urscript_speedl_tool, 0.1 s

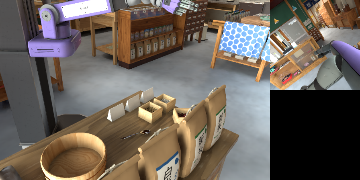R 273 117 1082, 95 28 16, 18 -4 -98, 88, tips 15 -4 122, 24 98 121, 6 99 123, -9 31 79, -18 33 70. Camera 1300, 1 47 88, 100 -3 0

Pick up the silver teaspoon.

speedl(in_tool([-0.182, 0.104, -0.053, -0.09, -0.38, -0.07]), a=5)
rq_move(65)
set_thumb([0.000, 0.039, 0.000])
set_index([0.000, -0.018, -0.002])
set_middle([0.000, -0.040, 0.000])
set_ring([0.000, 0.000, 0.000])
set_little([0.000, 0.000, 0.000])
